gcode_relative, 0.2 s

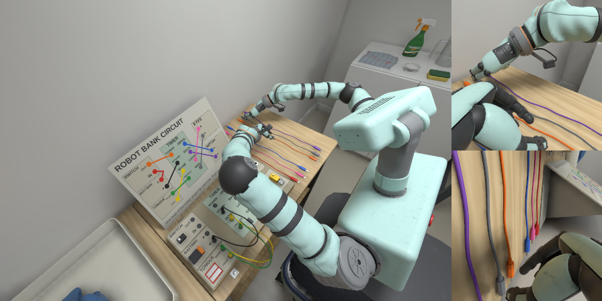R 721 -181 876, 73 0 -68, 0 100 0, 12, tips 13 22 105, 13 56 106, 5 37 62. L 530 -104 916, -48 -56 -68, -81 58 9, 11, tips 13 -23 105, 13 -56 105, 6 -37 62. Base. Camera 221 446 1568, 48 -43 -77, -74 -67 -9

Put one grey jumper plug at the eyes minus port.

T1 G91 G1 X8.4 Y0.3 Z-7.9 A0.0 B0.2 C-1.3 S11.5
T2 G91 G1 X0.0 Y0.0 Z0.0 A0.0 B0.0 C0.0 S11.4
